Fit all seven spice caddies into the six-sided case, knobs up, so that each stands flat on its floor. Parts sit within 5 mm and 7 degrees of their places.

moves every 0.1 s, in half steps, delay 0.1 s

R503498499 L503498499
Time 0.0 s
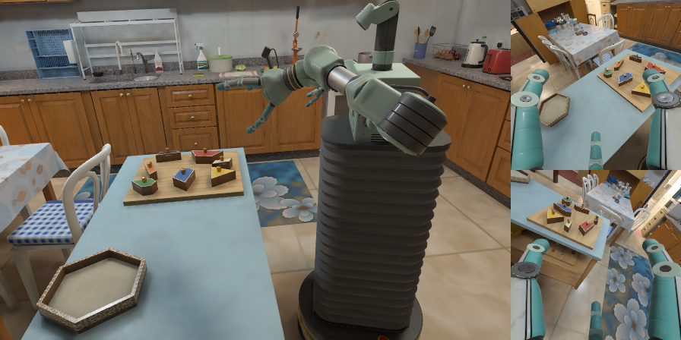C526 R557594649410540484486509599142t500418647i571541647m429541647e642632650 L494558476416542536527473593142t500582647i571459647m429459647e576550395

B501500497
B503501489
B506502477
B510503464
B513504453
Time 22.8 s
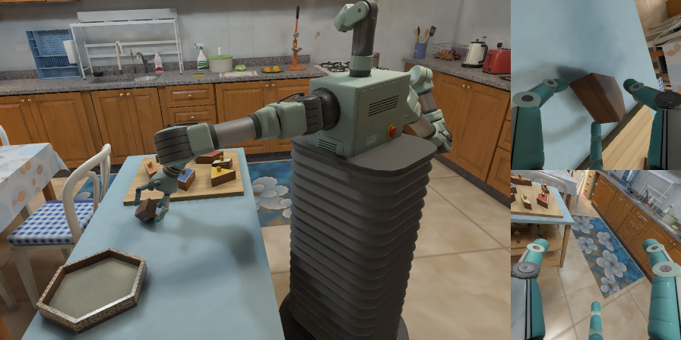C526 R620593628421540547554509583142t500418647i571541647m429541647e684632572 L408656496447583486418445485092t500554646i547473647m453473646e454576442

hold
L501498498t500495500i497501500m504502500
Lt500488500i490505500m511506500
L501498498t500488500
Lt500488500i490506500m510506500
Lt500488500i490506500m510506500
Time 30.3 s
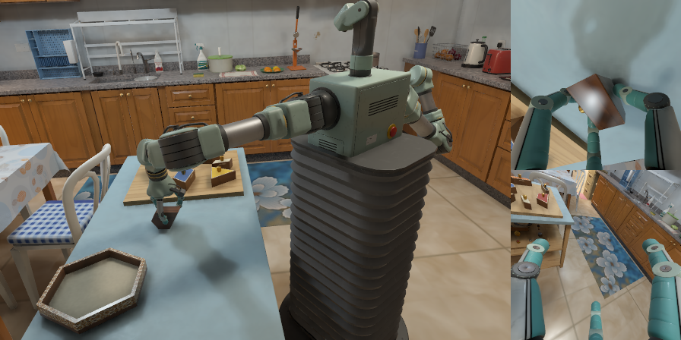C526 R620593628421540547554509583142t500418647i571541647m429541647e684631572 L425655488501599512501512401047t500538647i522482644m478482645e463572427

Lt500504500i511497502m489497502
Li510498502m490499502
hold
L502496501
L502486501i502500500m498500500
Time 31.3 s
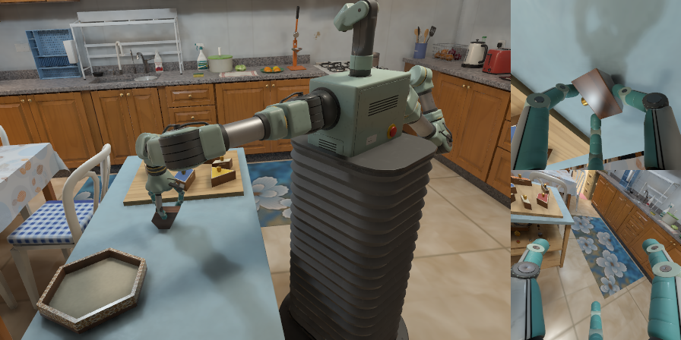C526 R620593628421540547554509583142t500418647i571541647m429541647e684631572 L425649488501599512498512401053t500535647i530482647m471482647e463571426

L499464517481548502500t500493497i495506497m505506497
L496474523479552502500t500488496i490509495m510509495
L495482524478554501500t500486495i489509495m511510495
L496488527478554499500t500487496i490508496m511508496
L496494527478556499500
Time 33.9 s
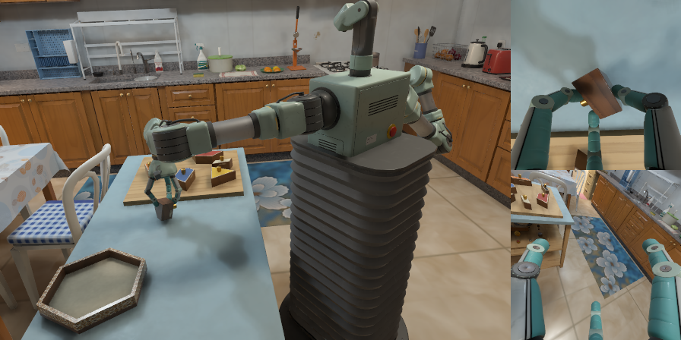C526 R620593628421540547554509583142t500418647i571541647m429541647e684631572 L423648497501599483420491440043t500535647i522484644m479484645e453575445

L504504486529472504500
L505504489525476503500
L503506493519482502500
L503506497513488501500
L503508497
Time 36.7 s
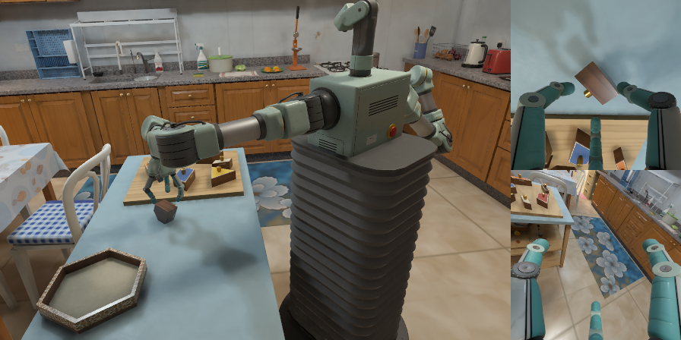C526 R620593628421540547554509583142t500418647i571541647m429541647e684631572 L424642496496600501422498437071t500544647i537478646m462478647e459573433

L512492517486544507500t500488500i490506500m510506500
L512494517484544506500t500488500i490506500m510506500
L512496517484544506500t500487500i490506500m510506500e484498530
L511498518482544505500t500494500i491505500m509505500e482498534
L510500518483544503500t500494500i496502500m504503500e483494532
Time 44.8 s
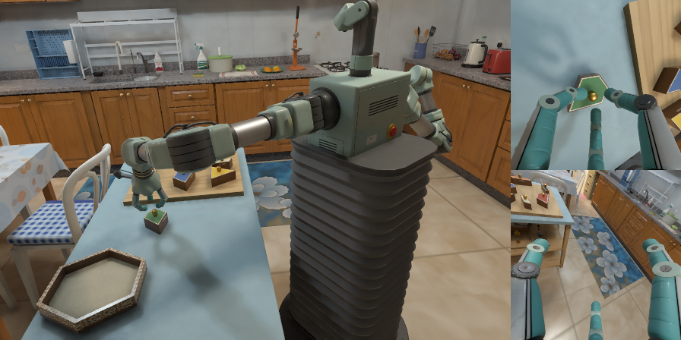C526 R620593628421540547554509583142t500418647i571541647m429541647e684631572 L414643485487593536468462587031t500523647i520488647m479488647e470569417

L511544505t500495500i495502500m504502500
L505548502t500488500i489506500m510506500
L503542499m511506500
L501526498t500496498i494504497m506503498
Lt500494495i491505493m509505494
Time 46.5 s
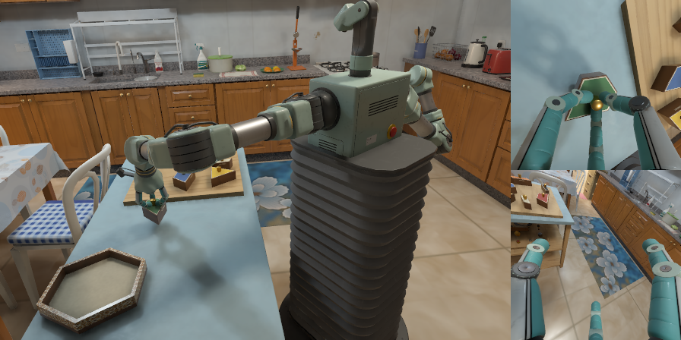C526 R620593628421540547554509583142t500418647i571541647m429541647e684631572 L416637487487593535468462587013t500514645i513494645m487493645e471568416

L503446499
L503470499
hold
hold
hold
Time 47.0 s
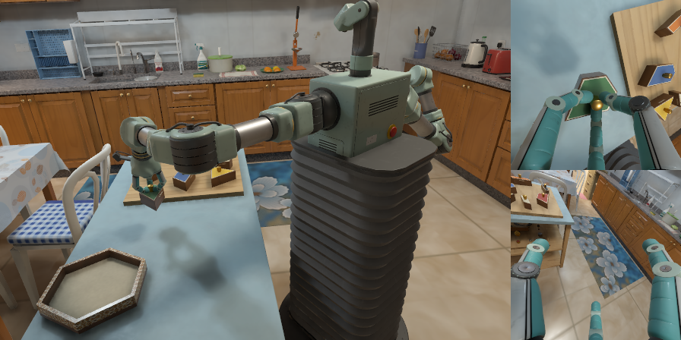C526 R620593628421540547554509583142t500418647i571541647m429541647e684632572 L416629486487593535468462587013t500514645i513494645m487493645e472568415

L499488493498494499500
L497482483498484499500
L490476465496472498500
L486478445496460498500
L479480426493446497500
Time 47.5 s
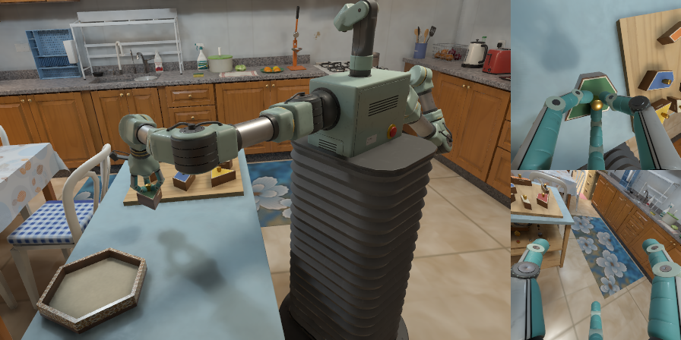C526 R620593628421540547554509583142t500418647i571541647m429541647e684631572 L414626483485593533459464584013t500514645i513494645m487493645e473568415

L475484414494436495500i484506491m516509490
L474488411494430495500
L473492409494428493500e519498482
L474492413497426497500e515500487
L474494413499426497500e515502487
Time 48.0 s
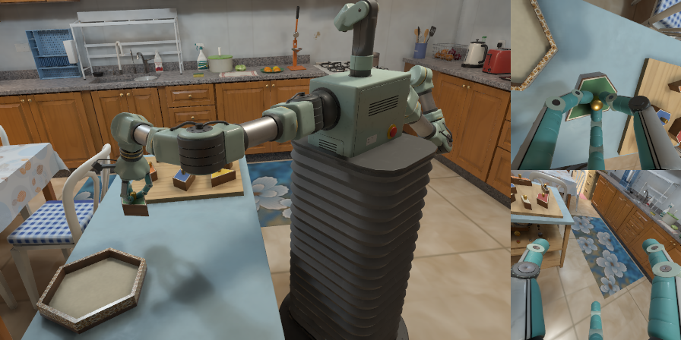C526 R620593628421540547554509583142t500418647i571541647m429541647e684631572 L408624465476595519424469557013t500514645i512493645m487493645e477566411

L476496417498426499500e514498489
L476496417498426499500e510500492
L476494419499426502500
L476496419499424502500
L476496419499426502500
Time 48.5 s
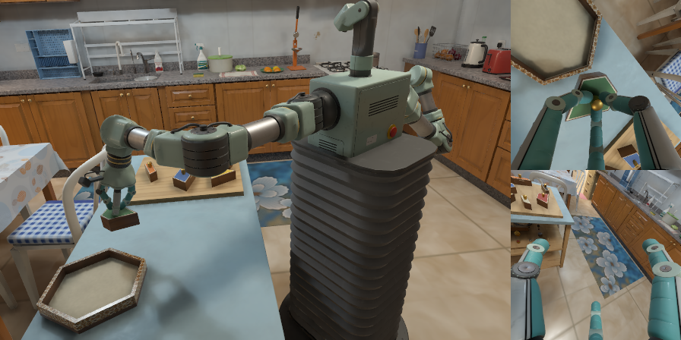C526 R620593628421540547554509583142t500418647i571541647m429541647e684632572 L402624447470595504405470510013t500514645i512493645m487493645e480566408

L476498419500426500500
L475498416500426500500
L475500416500426500500
L473504415498426499500
L473508415498426499500
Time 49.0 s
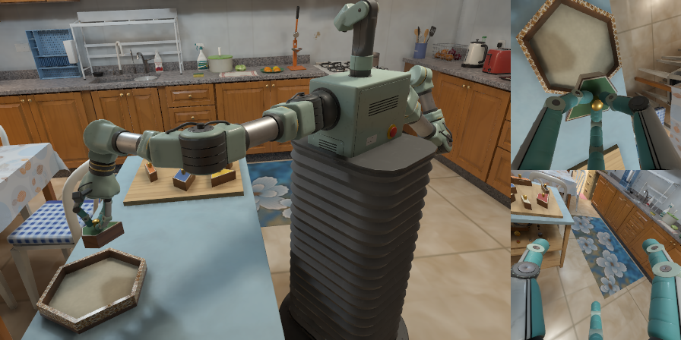C526 R620593628421540547554509583142t500418647i571541647m429541647e684631572 L396625428474596487416471455013t500514645i512493645m486493645e477566411

L473512415497430501500
L475520420499434502500
L480528429499440502500i485506492
L483538442499448502500
L490546460497460501500
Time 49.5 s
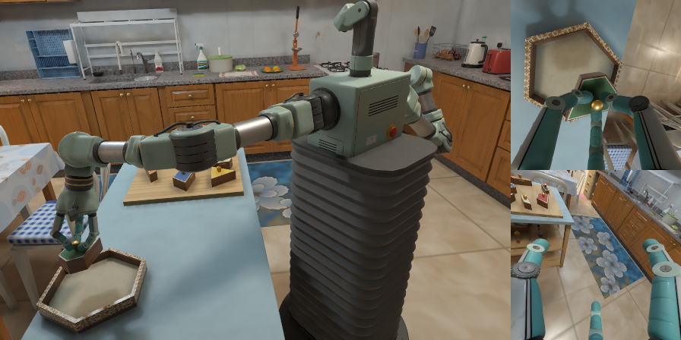C526 R620593628421540547554509583142t500418647i571541647m429541647e684631572 L391630413482596477442470424013t500514645i512493645m486493645e472567416

L496552476497472501500
L500548491500484500500
L502538496
L503522499
L504510500
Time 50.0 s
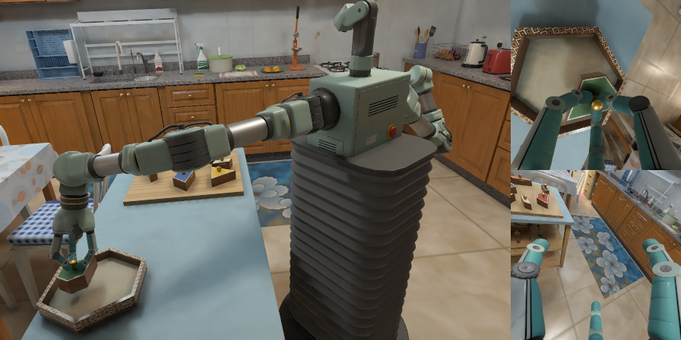C526 R620593628421540547554509583142t500418647i571541647m429541647e684632572 L390640408486595474456470415013t500514645i512493645m486493645e467570421

L504502500
hold
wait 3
L501498498
L501502498500502500500
L501506498501504498500
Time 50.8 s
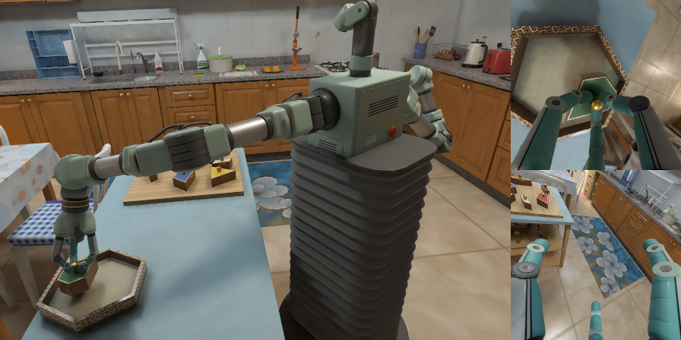C526 R620593628421540547554509583142t500418647i571541647m429541647e684632572 L390641408486595474456470415013t500514645i512493645m487493645e467570421

L501508498t500489495i485507492m517509489
L503510499
L503512499
L503512499
L503510499
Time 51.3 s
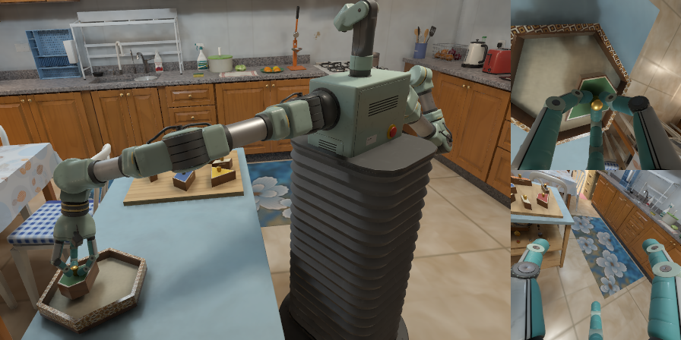C526 R620593628421540547554509583142t500418647i571541647m429541647e684632572 L389644408486596474454471416013t500514645i513493645m487493645e466571422

L503510499
L504510500
L504510502
L502510501
L502508501
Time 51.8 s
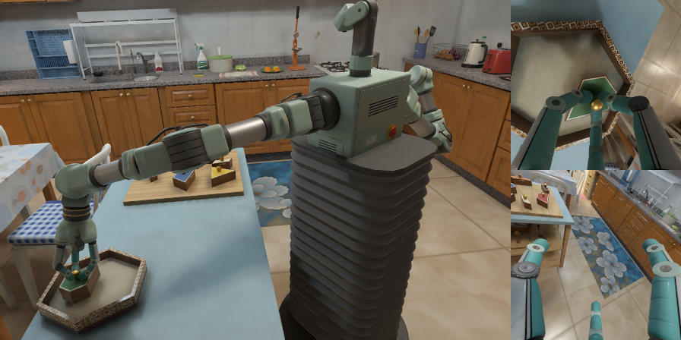C526 R620593628421540547554509583142t500418647i571541647m429541647e684632572 L390647408486596474454471416013t500514645i513493645m487493645e465572423

L503508499
L503504499
hold
hold
hold
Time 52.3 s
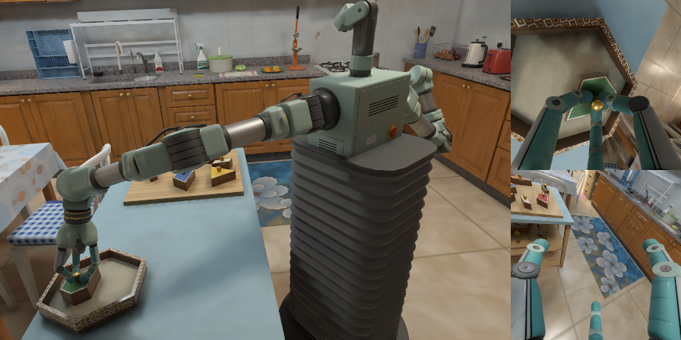C526 R620593628421540547554509583142t500418647i571541647m429541647e684631572 L389649408486596474454471416013t500514645i513493645m487493645e465572424

Lt500493497i491504496m511506494
Lt500499499i498501499m502501499
Lt500501500i501499500m499499500
L503500499t500502500i502499500m498499500
Lt500502500i502498500m498499500
Li502499500
Lm499499500
Li502498501
L502492501m499498501
L502478501i502498501m498498501
L504458502500506500500t500504500i506496501m496497501
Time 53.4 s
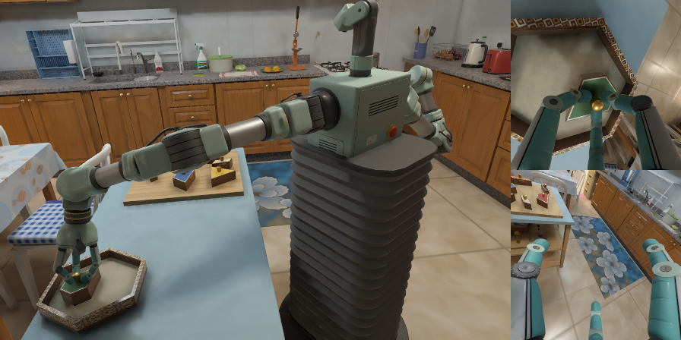C526 R620593628421540547554509583142t500418647i571541647m429541647e684632572 L389649408486596474454471416019t500517645i515492645m484491645e465572424

L506432507500516496500t500505501i504497501
L510418522500532491500t500505501
L515420549501550487500m499499501
Re498500499 L521434575500564485500i501500500e518492480
L525450590500574485500
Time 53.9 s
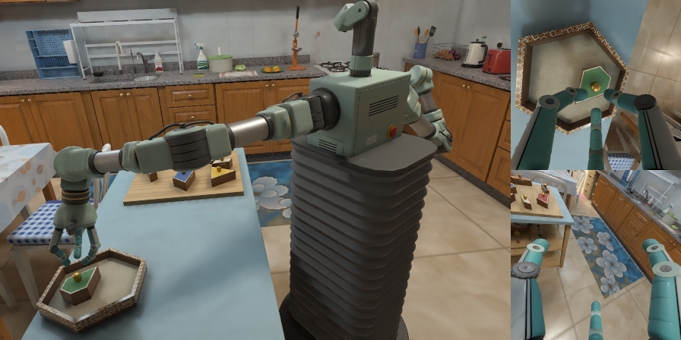C526 R620593628421540547554509583142t500418647i571541647m429541647e684631572 L391636413486596477437474427029t500522646i519488646m480489646e468569420

L525466599500576485500t500501500
L526478598500578485500
L527486596500578485500
L528490594501578487500
L528492594501578489500
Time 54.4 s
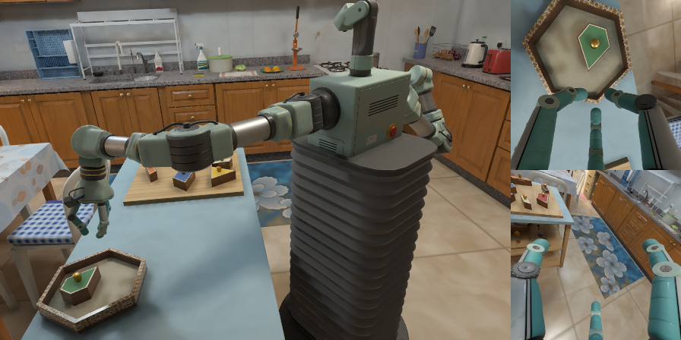C526 R620593628421540547554509583142t500418647i571541647m429541647e684631572 L395630433486598485405483472030t500523646i520489646m480489647e470568418

L527494591502578490500
L525496590502578492500
L524496588502578492500
L524498588501578494500
L525498586502578495500
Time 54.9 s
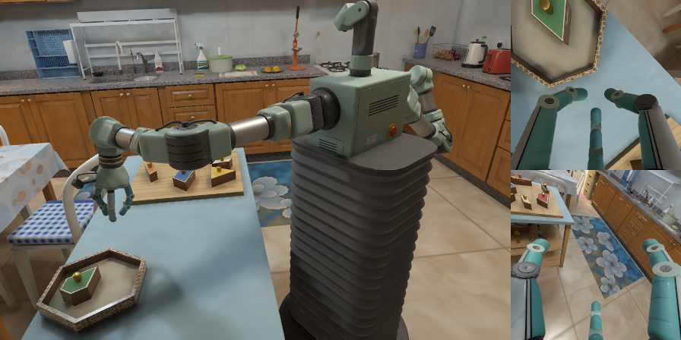C526 R620593628421540547554509583142t500418647i571541647m429541647e684631572 L400630453487599493405489528030t500523646i520489646m480489647e468568420

L523496585502578496500
L524496583503578499500
L523496585503578499500
L524496583502578501500
L524496583502578501500
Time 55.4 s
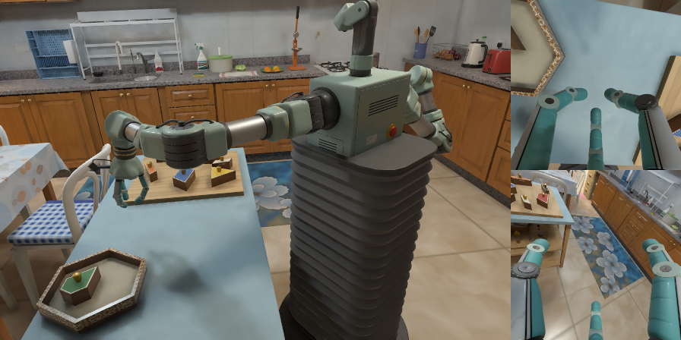C526 R620593628421540547554509583142t500418647i571541647m429541647e684631572 L405630471487599502435490575030t500523646i520489646m480489647e465569423

L524498583501578503500
L524498583503578503500
L522498582502578505500
L522496582503578508500
L522496582502578510500
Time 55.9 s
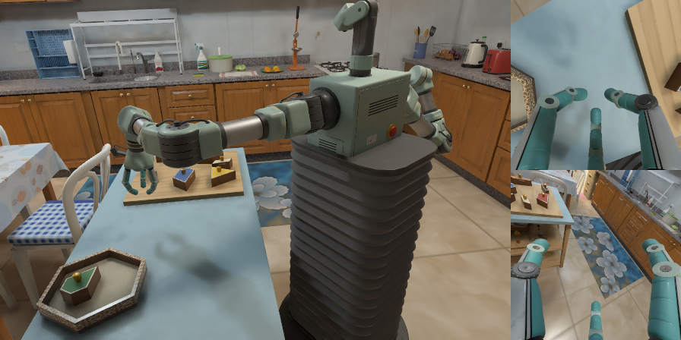C526 R620593628421540547554509583142t500418647i571541647m429541647e684632572 L409630489488599510485489598030t500523646i520489646m480489647e462570428

L524496583502578510500
L523498585502578510500e477504536
L525498586501578512500e476502538
L524496588503578512500e477500540
L525496586502578514500
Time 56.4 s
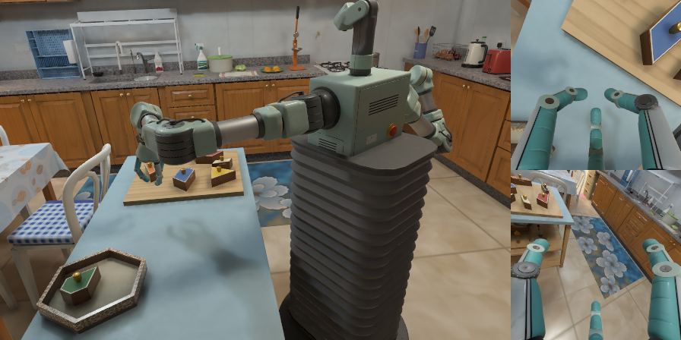C526 R620593628421540547554509583142t500418647i571541647m429541647e684631572 L413630507489598517542489590030t500523646i520489646m480489647e457571436

L524496588503578517500
L524498588503576517500
L525498590504576520500
L526500593502576519500
L527502596503576521500
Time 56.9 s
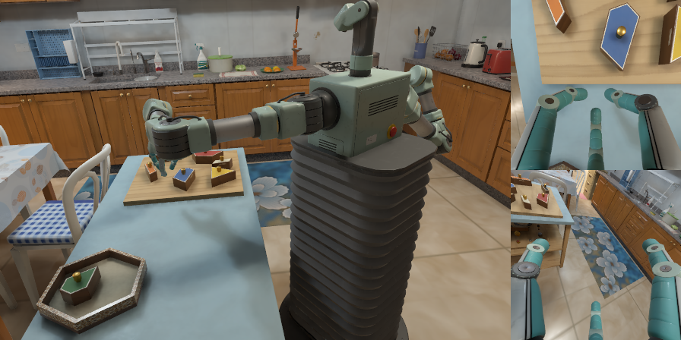C526 R620593628421540547554509583142t500418647i571541647m429541647e684632572 L418630526489596526584495554030t500523646i520489646m480489647e453572445

L526506598503576521500
L525510599503574523500
L526516598503572523500
L523526590503564523500
L520532571504554520500
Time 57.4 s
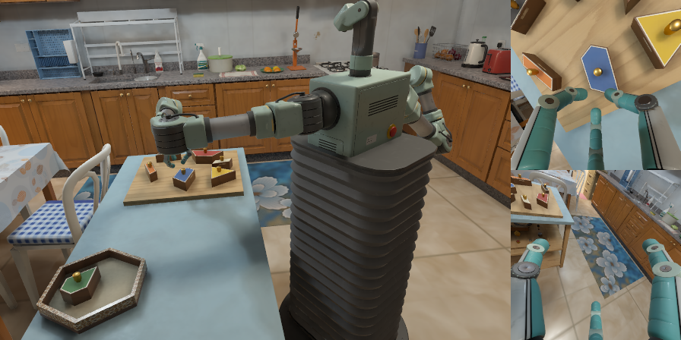C526 R620593628421540547554509583142t500418647i571541647m429541647e684632572 L423632547490594533599510503030t500523646i520489646m480489647e449575458

L514532546504540515500
L509524524502528510500
L505516509
L503508503501506503500
hold
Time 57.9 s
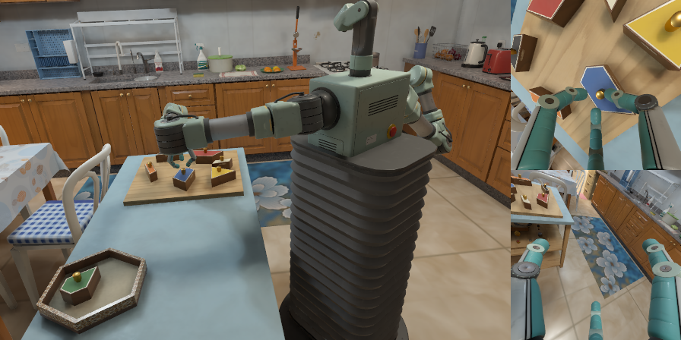C526 R621593628421540547554509583142t500418647i571541647m429541647e684632572 L425638555490593536596518479030t500523646i520489646m480489647e448578465

hold
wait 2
L501506498
L501516498
L499532497
L499540497t500496500i497502500m504502500
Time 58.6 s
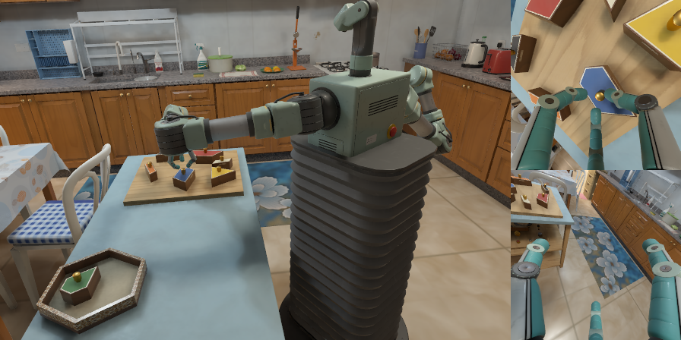C526 R621593628421540547554509583142t500418647i571541647m429541647e684632572 L425640555490592537596519479030t500523646i520489646m480489647e448579465

L500540496t500489500i490506500m511506500
L501532498501500503500t500489500m510506500
L502520496t500498499i496502499m504502498
Lt500494496i490505494m509505494
Lt500488494i484509490m516510490
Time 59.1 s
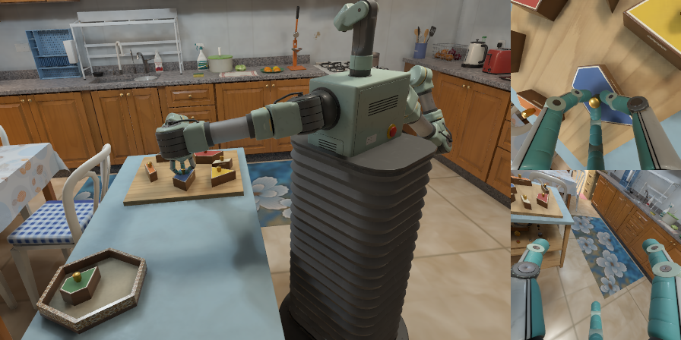C526 R621593628421540547554509583142t500418647i571541647m429541647e684632572 L425647555489592537596520479015t500516647i514492647m487492648e448582466

Lt500486493i481511488m518511489
hold
L501498498
L501492498m516511490
L501482498
L501462498t500490495i484509491m514510492
L501438498t500492496i487507493m511508494
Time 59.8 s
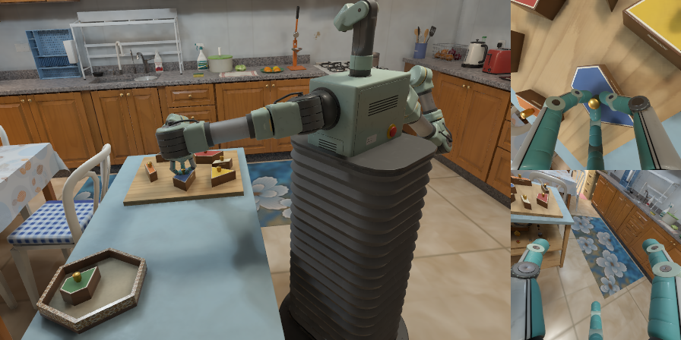C526 R620594628421540547554509583142t500418647i571541647m429541647e684632572 L425647555489592537596520479013t500514645i513493646m488492646e448582466

L503418499t500491496m512509493
L503412499t500489495i486508492m515509491
L503422499t500487494i484509490m517510490
L501442498t500486493i483509490m518510489
L501464498
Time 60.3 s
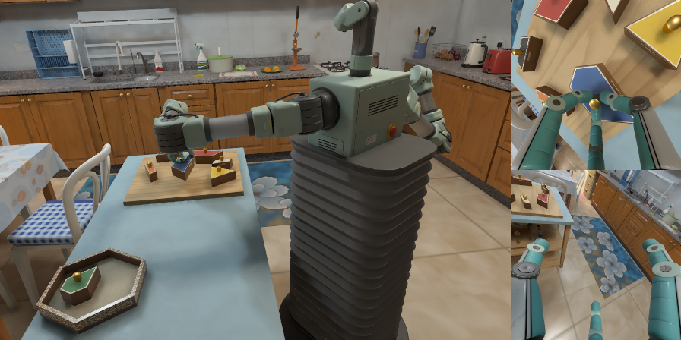C526 R621593628421540547554509583142t500418647i571541647m429541647e684632572 L425632555489592537596520479013t500515646i513493646m488493646e448575464

L501478498m517511489
hold
hold
L503496499
hold
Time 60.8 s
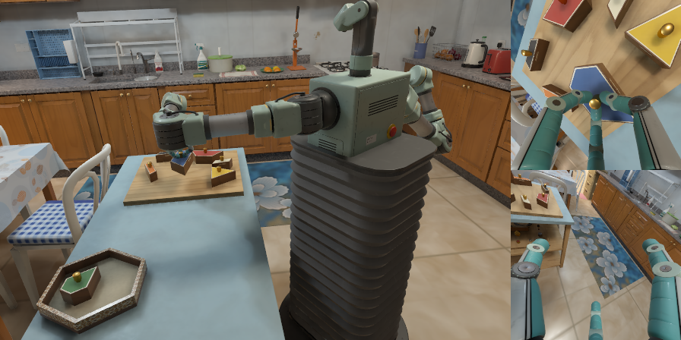C526 R620593628421540547554509583142t500418647i571541647m429541647e684632572 L425628555489592537596520479013t500515646i512493646m488493646e448574465

hold
L499488488500494500500
L495480473498488499500
L486474445496476498500
L477474419494464499500i484510490
L466480388492450498500
L459484367490440498500
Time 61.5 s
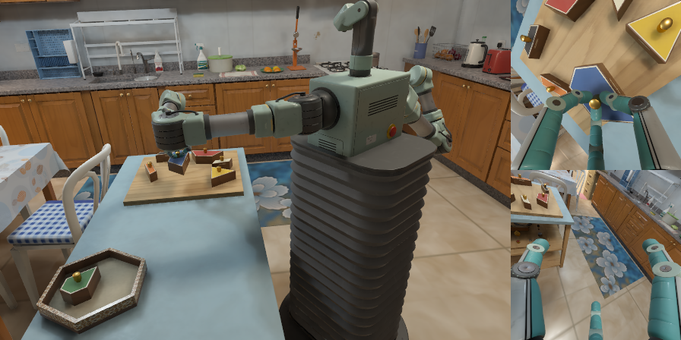C526 R620594628421540547554509583142t500418647i571541647m429541647e684632572 L423626548486593534598519490013t500515646i512493646m488493646e449572460

L454490356491432496500
L455492354491428496500
L456494357493424497500
L457496357495424498500
L458496360498422499500
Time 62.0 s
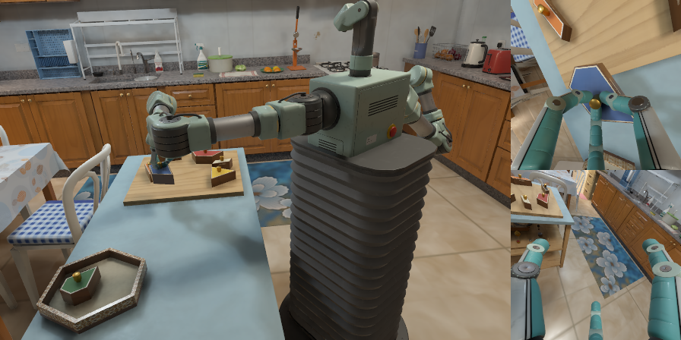C526 R620593628421540547554509583142t500418647i571541647m429541647e684632572 L413624519475595519592517535013t500515646i513493646m488493646e454570443

L457496362500424500500
L458496365500424500500
L458496366500424500500
L458496366498424499500
L458496365498424499500
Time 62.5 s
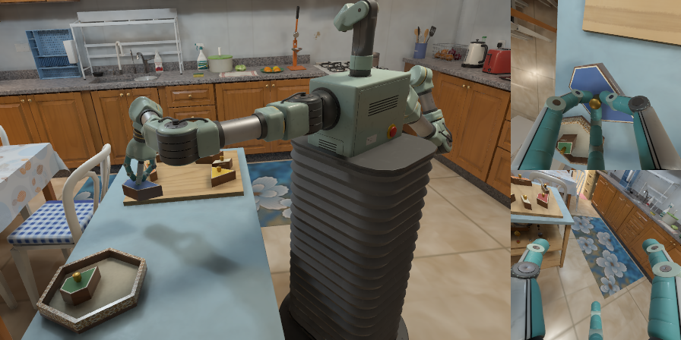C526 R620593628421540547554509583142t500418647i571541647m429541647e684632572 L403624490470595503560516578013t500515646i513493646m488493646e461570430

L457496364497424501500
L457496362499422502500
L455496358499422502500
L455496354499424502500
L453500353499428502500
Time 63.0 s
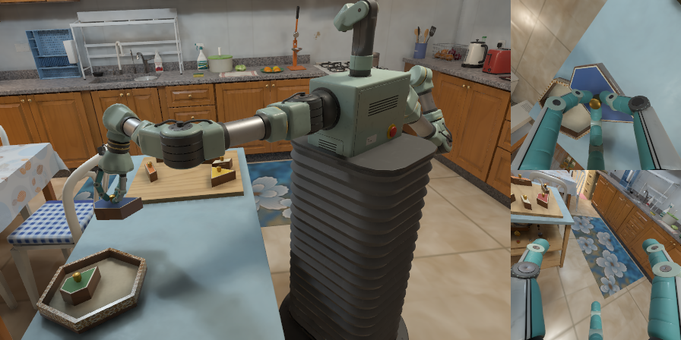C526 R620593628421540547554509583142t500418647i571541647m429541647e684632572 L393624458475596485504516599013t500515646i513493646m488493646e464569425

L456506357497430501500
L460514370500438500500
L467524388500448500500
L477536421499462502500
L485548451497474501500
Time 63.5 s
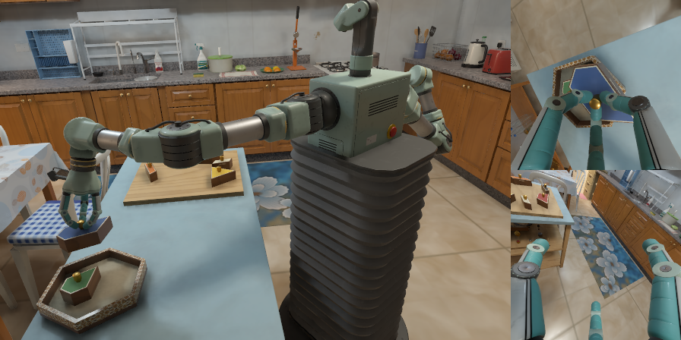C526 R620593628421540547554509583142t500418647i571541647m429541647e684632572 L385627432484596476462516591013t500515646i513493646m488493646e462570428

L493548477
L500538491
L503524499
hold
L503502499
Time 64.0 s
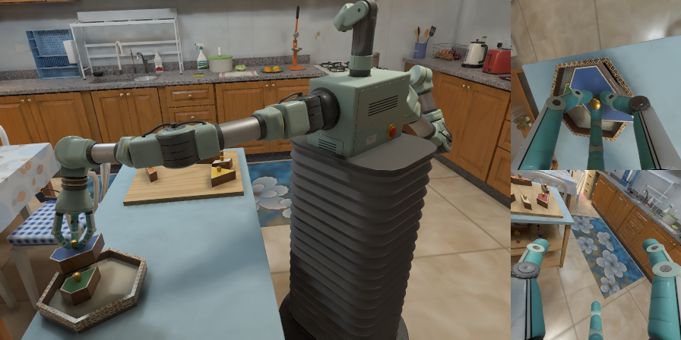C526 R620593628421540547554509583142t500418647i571541647m429541647e684632572 L382636425487595473452517586013t500515646i513493646m488493646e460572432

Li485510490m516511489
hold
hold
hold
L504496502502500501500
L505500502504500502500
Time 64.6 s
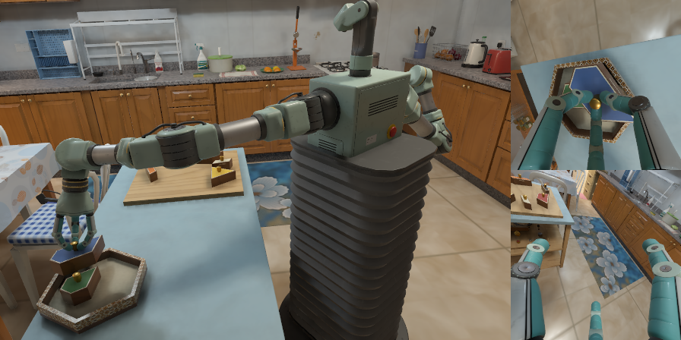C526 R620593628421540547554509583142t500418647i571541647m429541647e684632572 L382637425487595473452517586013t500515646i513494645m488494646e460572432

L505504502
L506506501504500502500
L506508501
L505508498
L506508496t500485492i485509491m516511490
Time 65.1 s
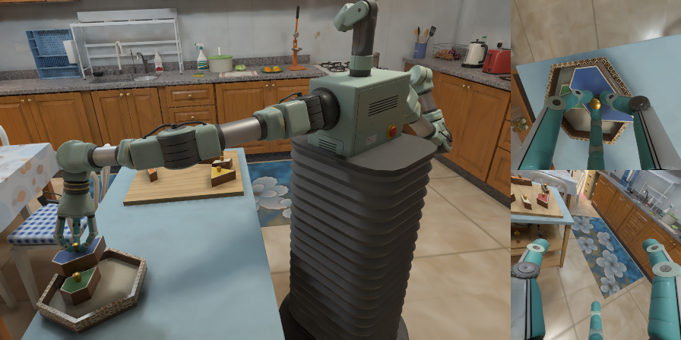C526 R620593628421540547554509583142t500418647i571541647m429541647e684632572 L383639425486596475452515586013t500515646i513494645m488494646e460572431

L506508496
L506508496
L505510498
L505510498
L503510499
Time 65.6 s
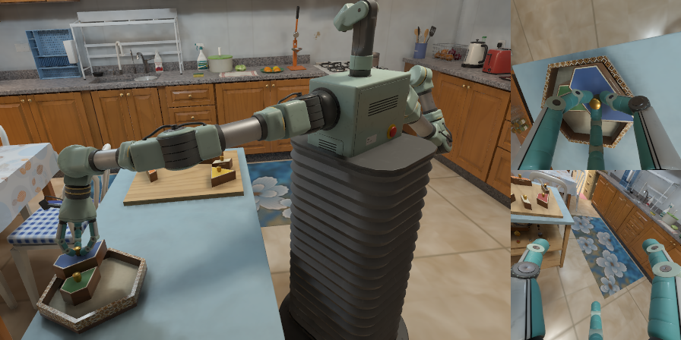C526 R620593628421540547554509583142t500418647i571541647m429541647e684632572 L383642425486596476452515586013t500515646i512494645m488494646e460573430

L502510501
L502510501
L502510501
L503510499
L504510500
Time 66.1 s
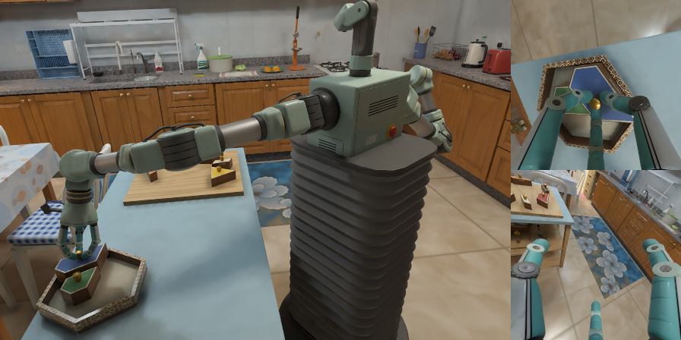C526 R620593628421540547554509583142t500418647i571541647m429541647e684632572 L383645425486596476452515586013t500515646i512494645m488494646e460574431

L504510500
L503508499
L503508499
L503506499
hold
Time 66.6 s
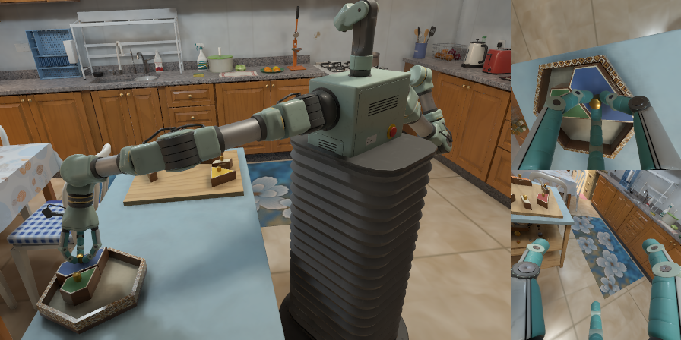C526 R620593628421540547554509583142t500418647i571541647m429541647e684632572 L383648425486596476452515586013t500515646i512494645m488494646e460575432

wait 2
L503500499t499486493i487509492m514511491
Lt500494497i494504497m506505497
Lt500501500i501500500m499500500
Lt500502500i501499500m498499500
Lt500503500i502499500m497499500
Lt500503500i502499500m497499500
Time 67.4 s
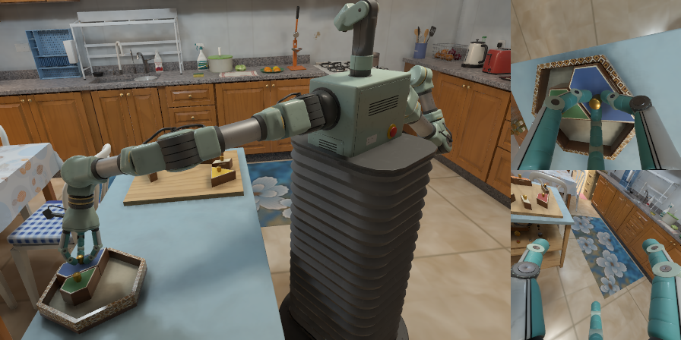C526 R620593628421540547554509583142t500418647i571541647m429541647e684632572 L383649425486596476452515586017t500517646i514493646m486493646e460575432

Li502499500m498499500
hold
Lt500503501
L502488501m498499501
L502472501t500504501i501499500m497498501
L504446506500502500500t500505501i503498500m495497500
L510422511500506500500t500503500i503497500m497497500
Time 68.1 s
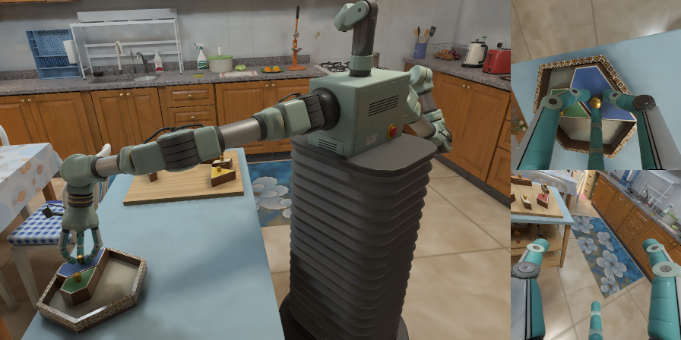C526 R620593628421540547554509583142t500418647i571541647m429541647e684632572 L383647425486596476452515586024t500521646i517491646m483491647e460575432

L528414539502512501500t500501500m498498500
L547418574503520499500i502498501
L566436607503526499500
L575456624503528499500
L583476632503530499500
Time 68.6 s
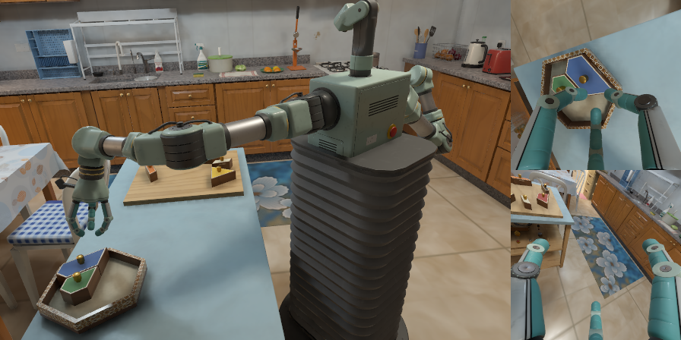C526 R620593628421540547554509583142t500418647i571541647m429541647e684632572 L391632438483596479463514592030t500523646i520488647m480489646e465569424

L584488635503532499500
L585494638503534499500
L585496638503536499500
L585498638503536499500
L584498635503536499500
